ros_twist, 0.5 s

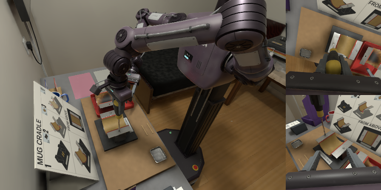R 441 -99 170, 59 66 -46, 74 -67 0, 70. L 524 59 255, 0 0 -100, 23 -97 0, 29. Base. Camera 666 485 735, -37 -64 -67, -90 44 8

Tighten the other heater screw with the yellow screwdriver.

right_twist: {linear: {x: 0.000, y: 0.000, z: 0.000}, angular: {x: 0.00, y: 0.00, z: 0.00}}
right_gripper: {position: 0.070}
left_twist: {linear: {x: 0.001, y: -0.001, z: 0.000}, angular: {x: 0.01, y: -0.01, z: -2.23}}
left_gripper: {position: 0.000}
cmd_vel: {linear: {x: 0.000, y: 0.000}, angular: {z: 0.000}}
